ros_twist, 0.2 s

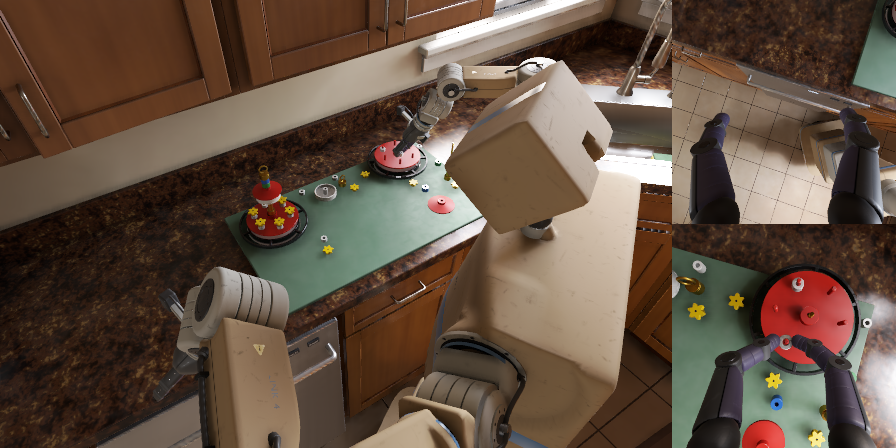R 440 -546 100, 45 -14 -88, -29 -96 0, 12, tips 0 -12 146, 0 16 147. L 408 349 295, 46 -8 -88, -17 -98 0, 126, tips 0 75 146, 0 -74 147. Base. Camera 31 528 917, 37 -61 -70, -87 -49 -4

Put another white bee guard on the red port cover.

right_twist: {linear: {x: -0.001, y: 0.002, z: -0.004}, angular: {x: 0.00, y: 0.00, z: 0.00}}
right_gripper: {position: 0.000}
right_thumb: {thumb_x: 0.000, thumb_y: -0.005, thumb_z: 0.000}
right_index: {index_x: 0.000, index_y: 0.005, index_z: 0.000}
left_twist: {linear: {x: 0.000, y: 0.000, z: 0.000}, angular: {x: 0.00, y: 0.00, z: 0.00}}
left_gripper: {position: 0.126}
left_thumb: {thumb_x: 0.000, thumb_y: 0.000, thumb_z: 0.000}
left_index: {index_x: 0.000, index_y: 0.000, index_z: 0.000}
cmd_vel: {linear: {x: 0.000, y: 0.000}, angular: {z: 0.00}}
